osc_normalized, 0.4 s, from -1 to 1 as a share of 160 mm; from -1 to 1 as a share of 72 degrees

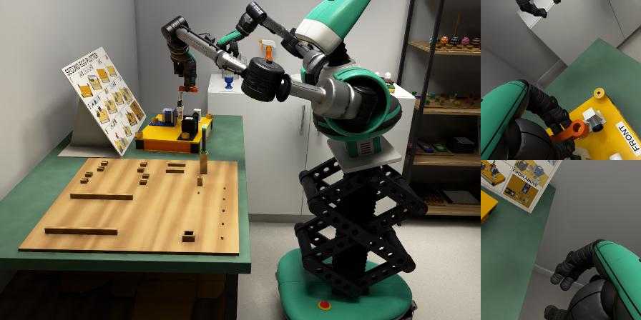R 461 -259 1053, 0 0 -100, 98 -20 0, 26, tips 15 26 124, 23 67 126, 6 67 125, -10 41 66, -22 39 60. L 581 -5 1028, 1 0 -100, 15 99 0, 7, tips 15 -35 124, 24 -57 126, 6 -57 125, -10 -43 56, -22 -42 51. Base. Camera 447 1470 1378, -3 -92 -38, -100 2 3

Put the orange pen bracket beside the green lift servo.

[0.000, 0.000, 0.000, 0.000, 0.000, 0.000, 0.46, 0.000, 0.000, 0.000, 0.000, 0.000, 0.000, 0.000, 0.000, 0.000, 0.000, 0.000, 0.000, 0.000, 0.000, 0.000, 0.004, -0.005, -0.032, -0.006, 0.014, 0.020, 1.00, 0.000, 0.000, 0.000, 0.000, 0.000, 0.000, 0.000, 0.000, 0.000, 0.000, 0.000, 0.000, 0.000, 0.000, 0.000, 0.000, 0.000, 0.000]
